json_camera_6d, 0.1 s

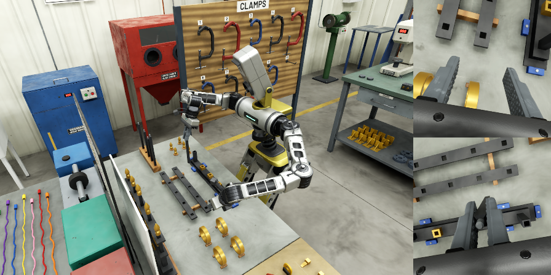R -112 0 1404, -25 90 36, -51 -44 74, 12. L 43 296 1166, -28 39 87, 86 -30 41, 55. Base. Camera 1019, -4 -84 -53
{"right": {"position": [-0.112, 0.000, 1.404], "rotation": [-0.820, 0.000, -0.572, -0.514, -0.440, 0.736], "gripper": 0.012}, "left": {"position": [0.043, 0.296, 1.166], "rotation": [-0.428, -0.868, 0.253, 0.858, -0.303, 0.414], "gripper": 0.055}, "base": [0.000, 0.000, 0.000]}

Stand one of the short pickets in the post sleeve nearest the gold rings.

{"right": {"position": [-0.075, 0.018, 1.367], "rotation": [-0.820, 0.000, -0.573, -0.515, -0.437, 0.737], "gripper": 0.000}, "left": {"position": [0.044, 0.296, 1.166], "rotation": [-0.428, -0.868, 0.252, 0.858, -0.302, 0.415], "gripper": 0.055}, "base": [0.000, 0.000, 0.000]}
